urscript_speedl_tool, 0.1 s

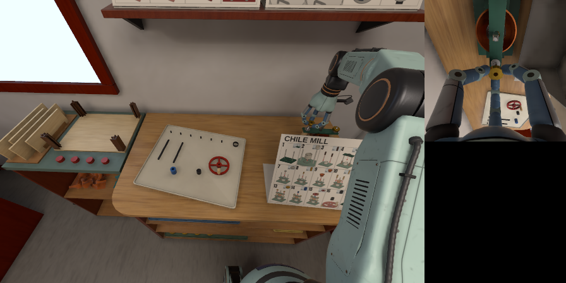R 426 507 523, 1 100 0, -55 1 -84, 20, tips 0 -19 146, 18 11 147, -13 8 146. Base. Camera 701, 0 77 63, 100 0 0

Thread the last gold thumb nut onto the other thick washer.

speedl(in_tool([0.000, -0.003, 0.015, -0.03, 0.02, 0.00]), a=5)
rq_move(245)
set_thumb([0.000, 0.000, 0.000])
set_index([0.000, 0.000, 0.000])
set_middle([0.000, 0.000, 0.000])
set_base([0.000, 0.000, 0.00])
